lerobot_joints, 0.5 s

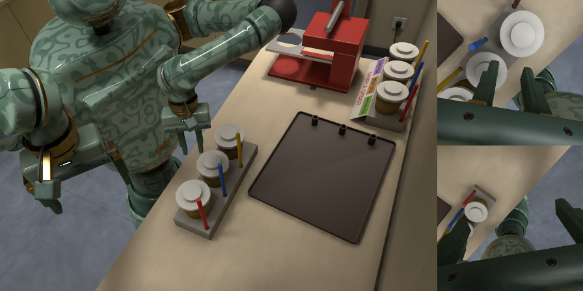R joints 148 52 -107 102 -106 137 -158, 393 -277 471, 0 0 -100, -39 -92 0, 110. L joints 112 16 -92 125 -114 94 37, 327 -11 271, 13 -14 -98, -70 -71 1, 30. Torso joints 340. Base. Camera 794 -328 936, -49 42 -77, 74 66 -11
{"right_j1.pos": 147.6, "right_j2.pos": 52.2, "right_j3.pos": -106.9, "right_j4.pos": 102.3, "right_j5.pos": -106.5, "right_j6.pos": 136.7, "right_j7.pos": -157.7, "right_grip.pos": 100, "left_j1.pos": 112.1, "left_j2.pos": 16.2, "left_j3.pos": -91.7, "left_j4.pos": 125.0, "left_j5.pos": -114.4, "left_j6.pos": 93.7, "left_j7.pos": 36.9, "left_grip.pos": 27, "t1.pos": 339.8, "forward.pos": 0.0, "left.pos": 0.0, "turn_left.pos": 0.0}

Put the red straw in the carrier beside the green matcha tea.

{"done": true}
